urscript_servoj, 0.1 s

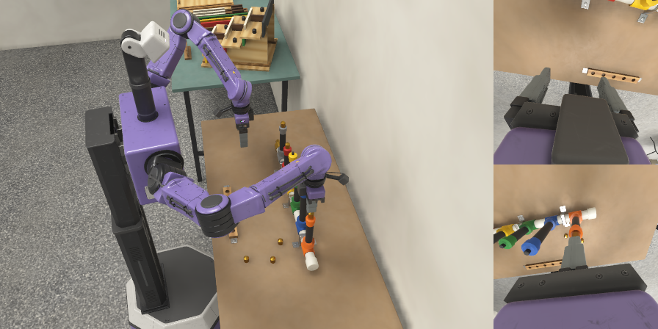R joints 141 65 44 99 75 108 -2, 491 -383 1052, 0 0 -100, -13 -99 0, 0. L joints 143 23 51 120 -29 -72 81, 380 65 1020, 0 0 -100, -13 -99 0, 94. Torso joints 747. Base. Camera 93 -1251 2146, 16 71 -69, 97 -26 -4
servoj([2.4527, 1.1345, 0.7682, 1.7200, 1.3007, 1.8850, -0.0317]) # right
rq_move(255) # right
servoj([2.4975, 0.4083, 0.8970, 2.0974, -0.5129, -1.2605, 1.4217]) # left
rq_move(1) # left
set_torso([0.747])
set_base([0.000, 0.000, 0.0000])

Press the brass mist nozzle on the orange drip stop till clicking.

servoj([2.4297, 1.1431, 0.7667, 1.7292, 1.2998, 1.8544, -0.0135]) # right
servoj([2.4969, 0.4076, 0.8970, 2.0965, -0.5128, -1.2606, 1.4215]) # left
set_base([0.000, 0.000, -0.0003])
